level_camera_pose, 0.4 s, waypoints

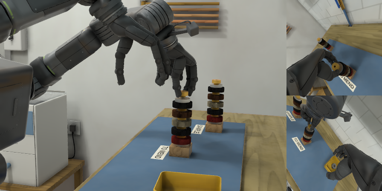R -5 113 825, 0 100 0, 99 0 14, 67, tips 15 5 124, 21 87 125, 4 88 125, -12 88 122, -27 90 109. L 109 173 1023, 0 100 0, -68 0 -74, 22, tips 16 -29 124, 24 -65 125, 6 -66 125, -10 -40 63, -21 -39 57. Camera 1233, 0 18 98, 100 -1 0
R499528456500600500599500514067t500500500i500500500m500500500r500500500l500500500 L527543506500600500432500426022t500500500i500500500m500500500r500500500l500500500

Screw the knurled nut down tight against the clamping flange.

R499528457500600500599500514067i500501500 L527543506500600500400500509006t501478493i498512497m500511496r500500496l500500496
